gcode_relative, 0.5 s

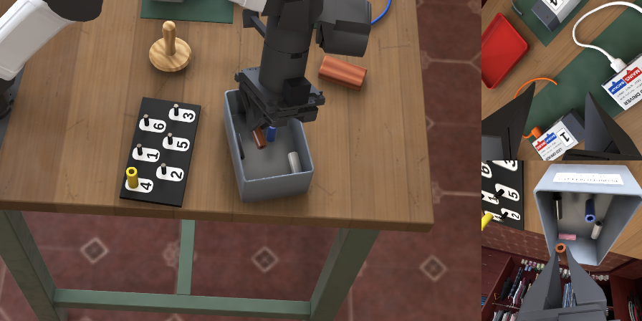R 460 -332 917, -2 -45 -89, 86 44 -24, 14. L 325 302 920, 50 -9 -86, -70 -62 -34, 75. Camera 457 -899 1866, -1 47 -88, 99 12 5

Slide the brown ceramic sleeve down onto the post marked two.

T1 G91 G1 X-69.0 Y-21.0 Z1.7 A10.5 B1.4 C14.5 S12.0
